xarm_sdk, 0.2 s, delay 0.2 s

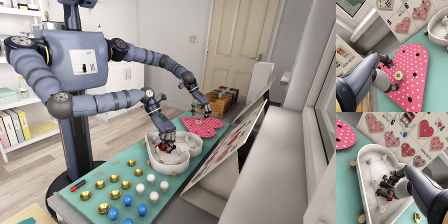R 574 104 49, -1 0 -100, 99 10 -1, 8, tips 15 35 124, 24 58 126, 6 59 125, -10 43 56, -22 42 51. L 546 418 77, 0 0 -100, -99 -13 0, 56, tips 15 -11 124, 24 -82 125, 6 -83 125, -10 -40 66, -22 -39 60. Base. Camera 1021 -438 489, -59 71 -39, 76 65 6
right.set_servo_cartesian([574.2, 104.1, 48.9, -179.6, 0.2, 95.8])
right.set_gripper_position(71)
right.move_thumb(14.9, 35.3, 124.2)
right.move_index(24.2, 57.9, 125.6)
right.move_middle(5.5, 58.6, 125.3)
right.move_ring(-9.8, 43.0, 56.1)
right.move_little(-22.3, 42.2, 50.9)
left.set_servo_cartesian([546.3, 417.9, 76.9, 179.9, 0.2, -82.3])
left.set_gripper_position(496)
left.move_thumb(15.2, -11.4, 124.4)
left.move_index(23.7, -82.2, 125.3)
left.move_middle(5.9, -82.5, 125.1)
left.move_ring(-10.1, -40.0, 66.3)
left.move_little(-21.5, -39.0, 59.7)
base.move(0.0, 0.0, 0.0)

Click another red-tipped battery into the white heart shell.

right.set_servo_cartesian([574.5, 104.2, 24.4, -179.7, 0.2, 95.8])
right.set_gripper_position(0)
right.move_thumb(17.9, 55.8, 116.6)
right.move_index(21.6, 46.5, 121.7)
right.move_middle(5.1, 48.0, 120.4)
right.move_ring(-9.9, 43.3, 56.7)
right.move_little(-22.0, 42.3, 50.8)
left.set_servo_cartesian([546.3, 418.0, 77.0, 179.9, 0.2, -82.3])
left.set_gripper_position(497)
left.move_thumb(15.3, -11.2, 124.3)
left.move_index(23.7, -82.4, 125.3)
left.move_middle(5.8, -82.7, 125.2)
left.move_ring(-10.1, -40.8, 65.9)
left.move_little(-21.1, -39.0, 60.4)
